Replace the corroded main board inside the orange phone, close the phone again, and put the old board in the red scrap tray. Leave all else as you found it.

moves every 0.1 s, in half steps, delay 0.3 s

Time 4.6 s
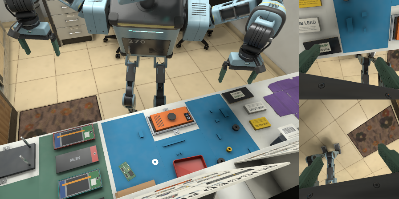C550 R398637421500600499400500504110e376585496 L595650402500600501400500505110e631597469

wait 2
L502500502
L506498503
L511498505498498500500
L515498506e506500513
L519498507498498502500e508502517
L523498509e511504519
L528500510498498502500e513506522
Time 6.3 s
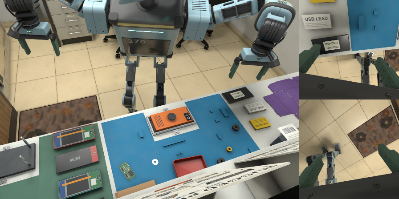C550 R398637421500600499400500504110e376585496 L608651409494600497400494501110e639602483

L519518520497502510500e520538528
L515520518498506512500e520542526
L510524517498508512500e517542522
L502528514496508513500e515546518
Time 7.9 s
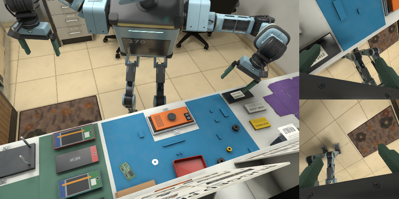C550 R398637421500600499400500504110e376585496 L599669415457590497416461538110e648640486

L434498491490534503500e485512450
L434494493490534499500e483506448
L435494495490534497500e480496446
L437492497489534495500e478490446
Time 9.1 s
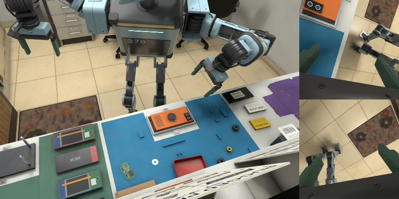C550 R398637421500600499400500504110e376585496 L560666412466594510468479592110e635636454

L480490505490522485500e477458479
L484492504492520485500e477460481
L486492504494516487500e480464485
L490492503494514487500e482466488
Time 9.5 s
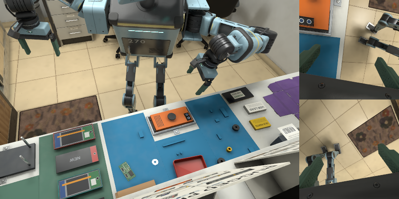C550 R398637421500600499400500504110e376585496 L554664413478597507483489598110e630628448

L494494501492514487500e483468490
L496494501494512489500e485470494
L496494503497510490500
L498494502497508490500e487476496
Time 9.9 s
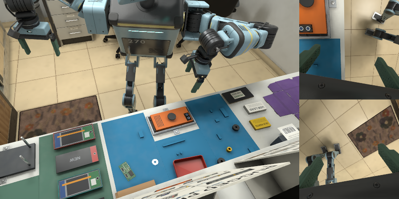C550 R398637421500600499400500504110e376585496 L551662414489599504495495600110e626620445

L498496500495506493500
L498498500497504494500
L500498500499504496500e496488501
hold
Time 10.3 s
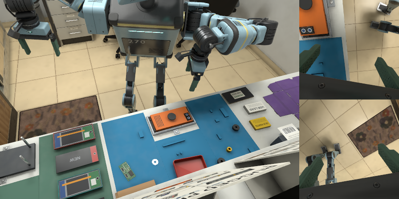C550 R398636421500600499400500504110e376585496 L551661414497600501502499600110e623615444

L500498500498500498500
hold
hold
hold
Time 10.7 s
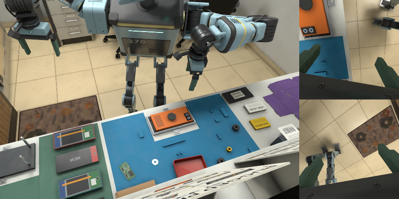C550 R397637421500600499400500504110e376585496 L551661414499600500504500600110e623614444

hold
R498500502
R497500505499500496500
R493502507499502494500
R489502510497502492500
R490502514497502490500
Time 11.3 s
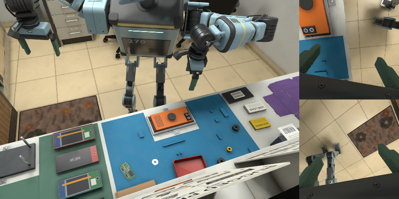C550 R397637422500600499400500504110e376586496 L551661414500600500503500600110e622614444

R490504516496502488500
R488506516496502488500
R488508518496502486500
R493510519496500482500
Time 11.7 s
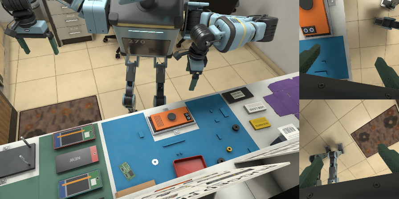C550 R395637424507600497400507505110e371591500 L551661414500600500503500600110e622614444

R497514519495498480500
R500516516495496478500
R504516514495494477500
R512518511495492477500
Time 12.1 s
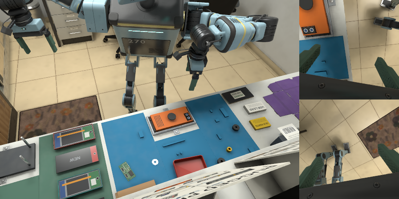C550 R393639428519598493402519505110e365601506 L551661414500600500503500600110e622614444

R517520508495492477500
R525522505494490475500
R532524498494490475500e481588480
R537526489498494474500e484590474
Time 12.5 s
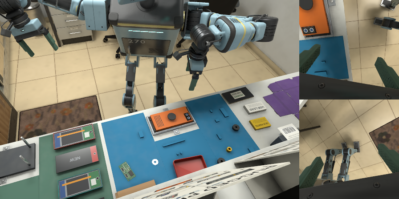C550 R395643431536593491407536499110e359616508 L551661414500600500503500600110e622614444

R542528482503500475500e493582463 L500500500
R549528475507504477500e497576452 Le500500500
R556526470511504478500e502570445
R566520467512502482500e510558430
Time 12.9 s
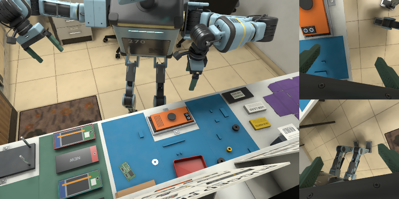C550 R402648429553584491415553493110e356634502 L551660414500600500503500600110e622614444

R576518465514500486500e516552423
R586512466514498488500e523540416
R593504469513494492500e527528416 L500500500
R599500474514492496500e532518413
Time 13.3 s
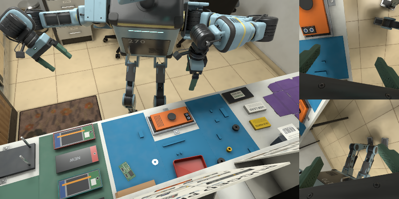C550 R415653423565576496424565500110e358648488 L551661414500600500503500600110e622614444

R602496480512492502500e538504410
R603492486511492507500e544492409
R604490494510490511500e546478413
R601490498506490515500e549470418
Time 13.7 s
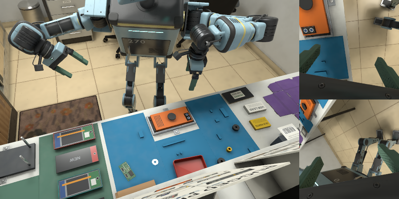C550 R436654417568573508427568504110e366652468 L550661414500600500503500600110e622614444

R596490505505492520500e556462422
R590492510503494522500e555454432
R585494512501494524500e558446437
R577496514499496524500e559442445
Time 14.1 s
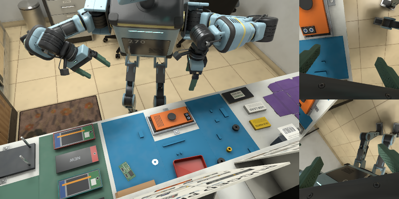C550 R458652416560579517420560503110e377646450 L551661414500600500503500600110e622614444

R567500515496498527500e556440456
R559502516494500527500e556438464
R551506515494500527500e556440470 Le500500500
R542508514491502525500e555444476
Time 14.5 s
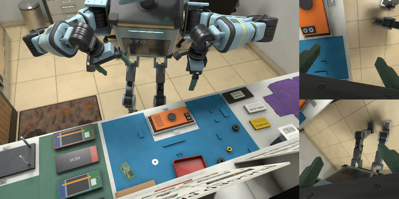C550 R476651419543588519410544500110e390633438 L551661414500600500503500600110e622614444

R534508511489504526500e548442485
R528506510489504524500e547446489
R523508507491504521500e544450494
R517508506491504519500e536458497
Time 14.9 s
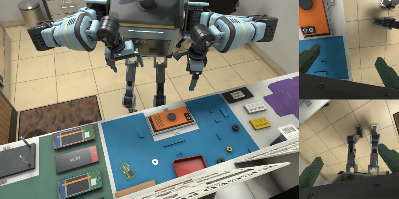C550 R486653422524596514403525499110e402620433 L551661414500600500503500600110e622613444

R513506504490504517500e534462499
R510506503492504513500e530470500
R508504501493504511500e523472503
R504504501495502509500e519476503
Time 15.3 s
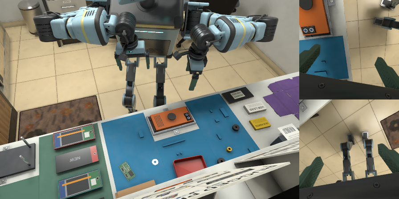C550 R491655424509599506400509501110e411611432 L551661414500600500503500600110e622614444

R502502502495502507500
hold
R500502500
hold
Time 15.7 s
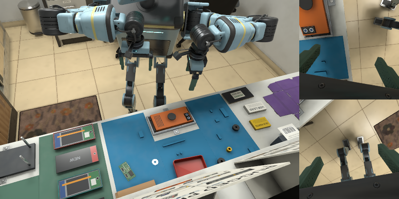C550 R492655424501600501400501503110e415605432 L551661414500600500503500600110e622614444

hold
hold
B503499504
B513497517
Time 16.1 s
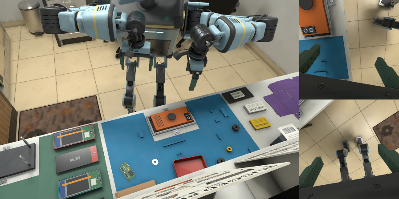C550 R492656424500600500400500504110e416605432 L551661414500600500503500600110e622614444

B527495534
B540493549
B550491560
B554491566
B552491565
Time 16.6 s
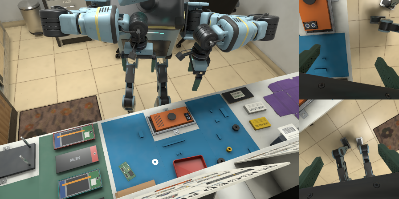C550 R497655416500600500400500497110e422605414 L556660411500600499497501600110e627614445

B547492558
B537493547
B525495532
B511498514
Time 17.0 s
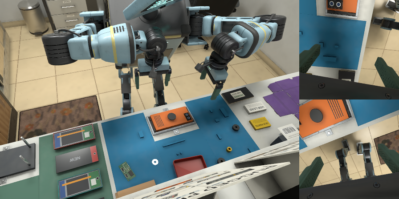C550 R514656393500600500402500478110e440605379 L572661399500600500477500597110e635614448

hold
hold
hold
hold
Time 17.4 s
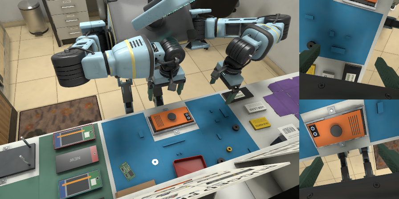C550 R522656385500600500405500470110e447605368 L580661396500600500470500595110e638614449

hold
hold
hold
R508510497 L490504497498500502500
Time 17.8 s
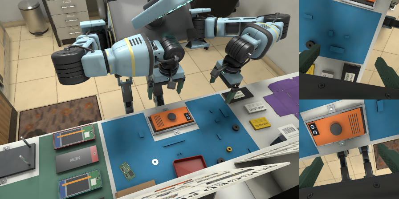C550 R521656386500600500405500470110e446605369 L580661396500600500470500595110e638614449

R519522489500498500500 L479510493499500506500
R532538483 L462518489498500512500
R539550478500498500460 L445526485494500517460
R538566481500496500460 L433534481495500519460
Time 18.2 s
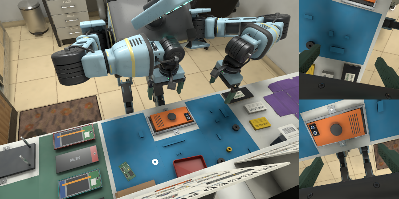C550 R523657386500600500405500470110e448607368 L578661396499600499470501595110e637614448

R530574484500498500460 L430538479495500519460e487518467
R519572489500498500463 L435548481495500519460e488522469
R510564497 L443558486494500517473e495530477
R504548499 L460564489496500513500e495536478
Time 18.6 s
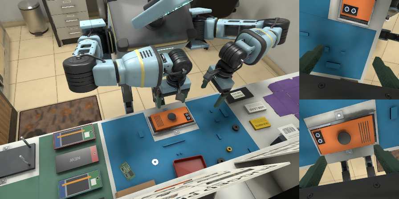C550 R530669382500600500405500468080e456614366 L566667393487599496470500595086e635618441

R500530500 L479560493497500506500e500532488
R500512500 L492546497e501522494
L498532502e502514498
L500512500
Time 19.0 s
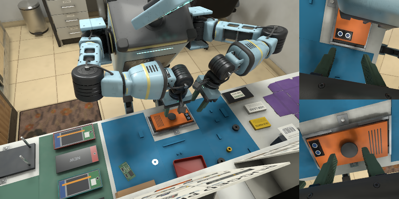C550 R532681381500600500405500467050e457620365 L555680390476597493470500595052e634624437

L500504500
hold
hold
hold
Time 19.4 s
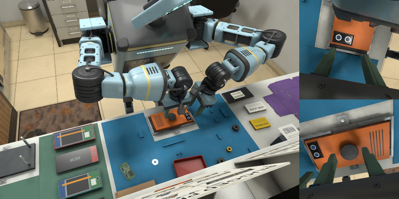C550 R532682381500600500405500467050e457620365 L555685390476597492470500596052e634626436

R500506500 L498500498
R498514500 L495502497500500502500
R498518500 L497508496
R500516498 L500512500
R500512500 L500514500
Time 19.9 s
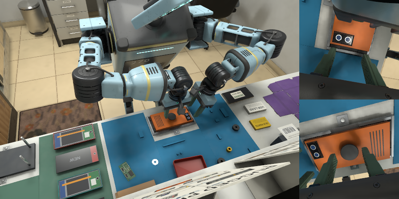C550 R532683381500600500405500467050e457621365 L554685389476597492470500596052e634626436

R500508500 L500514500
R500504500 L500514500
R500502500498500498460 L500514500
R500500500498500498460 L500512500
